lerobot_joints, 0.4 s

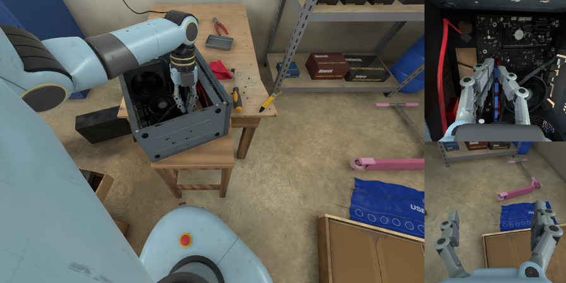R joints -3 13 95 36 -29 138, 526 -268 615, 83 21 -52, 36 -91 21, 104. L joints 8 25 80 32 -97 -118, 346 386 527, -22 -15 -96, -90 41 15, 6. Torso joints 323. Camera 127 47 980, 36 36 -86, 70 -71 0
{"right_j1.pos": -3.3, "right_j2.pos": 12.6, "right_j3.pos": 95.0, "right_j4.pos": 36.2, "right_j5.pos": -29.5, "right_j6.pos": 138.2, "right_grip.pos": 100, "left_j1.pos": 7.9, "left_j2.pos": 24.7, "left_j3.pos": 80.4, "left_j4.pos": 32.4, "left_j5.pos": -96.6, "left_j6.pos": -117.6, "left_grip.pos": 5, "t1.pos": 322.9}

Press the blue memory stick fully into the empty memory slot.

{"right_j1.pos": -3.3, "right_j2.pos": 12.6, "right_j3.pos": 95.0, "right_j4.pos": 36.2, "right_j5.pos": -29.5, "right_j6.pos": 138.2, "right_grip.pos": 100, "left_j1.pos": 7.8, "left_j2.pos": 24.5, "left_j3.pos": 79.7, "left_j4.pos": 32.0, "left_j5.pos": -95.8, "left_j6.pos": -117.9, "left_grip.pos": 5, "t1.pos": 323.0}
